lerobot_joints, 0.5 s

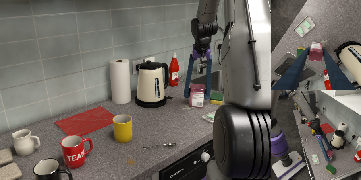R joints 66 32 114 -17 10 24, 336 -730 978, 12 -40 -91, 96 28 1, 73. Torso joints 199. Camera 36 452 1489, 46 -80 -38, -87 -49 -3
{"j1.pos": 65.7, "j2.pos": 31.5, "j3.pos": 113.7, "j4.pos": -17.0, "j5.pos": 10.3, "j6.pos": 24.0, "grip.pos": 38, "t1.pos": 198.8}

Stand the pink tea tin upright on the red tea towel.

{"j1.pos": 64.7, "j2.pos": 28.2, "j3.pos": 113.7, "j4.pos": -13.5, "j5.pos": 13.4, "j6.pos": 20.3, "grip.pos": 34, "t1.pos": 198.9}
